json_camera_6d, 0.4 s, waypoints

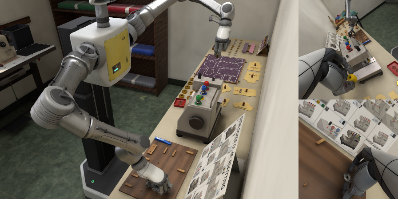R 40 373 1030, 10 84 53, 90 16 -41, 20, tips 16 25 122, 17 76 123, 7 47 80, -11 43 72. L 383 -255 1378, 4 83 55, 32 -53 78, 13, tips 16 -35 134, 26 -67 135, 7 -61 135, -11 -47 60. Base. Camera 894, -4 -83 -55
{"right": {"position": [0.040, 0.373, 1.030], "rotation": [0.427, -0.517, 0.742, 0.899, 0.155, -0.410], "gripper": 0.020, "thumb": [0.016, 0.025, 0.122], "index": [0.017, 0.076, 0.123], "middle": [0.007, 0.047, 0.080], "ring": [-0.011, 0.043, 0.072]}, "left": {"position": [0.383, -0.255, 1.378], "rotation": [-0.947, -0.144, 0.288, 0.320, -0.535, 0.782], "gripper": 0.013, "thumb": [0.016, -0.035, 0.134], "index": [0.026, -0.067, 0.135], "middle": [0.007, -0.061, 0.135], "ring": [-0.011, -0.047, 0.060]}, "base": [0.000, 0.000, 0.000]}

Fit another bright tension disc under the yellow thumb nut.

{"right": {"position": [0.040, 0.375, 1.030], "rotation": [0.427, -0.517, 0.742, 0.899, 0.154, -0.410], "gripper": 0.013, "thumb": [0.017, 0.030, 0.122], "index": [0.018, 0.071, 0.123], "middle": [0.007, 0.047, 0.080], "ring": [-0.011, 0.043, 0.072]}, "left": {"position": [0.383, -0.254, 1.378], "rotation": [-0.947, -0.145, 0.288, 0.320, -0.534, 0.782], "gripper": 0.000, "thumb": [0.011, -0.047, 0.130], "index": [0.025, -0.061, 0.133], "middle": [0.006, -0.056, 0.133], "ring": [-0.011, -0.047, 0.060]}, "base": [0.000, 0.000, 0.000]}
